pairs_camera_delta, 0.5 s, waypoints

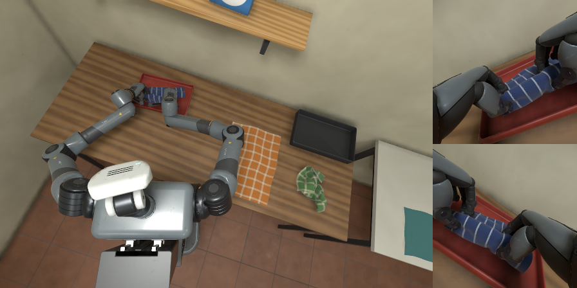R -283 -254 1224, -30 15 94, 13 -97 19, 14, tips 16 25 124, 24 55 125, 6 57 126, -13 40 65. L -395 -271 1214, 13 22 97, -13 97 -20, 11, tips 17 -30 124, 24 -58 125, 6 -58 125, -13 -40 65. Base. Camera 1146, 11 -33 -94

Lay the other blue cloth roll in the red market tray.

R: position x=-2 y=+6 z=+6 rotation rx=-12.6 ry=-1.7 rz=+0.1 grip=-14 thumb thumb_x=+0 thumb_y=+5 thumb_z=-1 index index_x=+0 index_y=-1 index_z=+0 middle middle_x=+0 middle_y=-2 middle_z=-1 ring ring_x=+0 ring_y=+0 ring_z=-1 | L: position x=-1 y=+4 z=+8 rotation rx=-12.4 ry=-1.6 rz=+0.5 grip=-2 thumb thumb_x=+0 thumb_y=-2 thumb_z=+0 index index_x=+0 index_y=+2 index_z=-1 middle middle_x=+0 middle_y=+0 middle_z=+0 ring ring_x=+0 ring_y=+0 ring_z=+0 | base forward=+0 left=+0 turn_left=+0.0
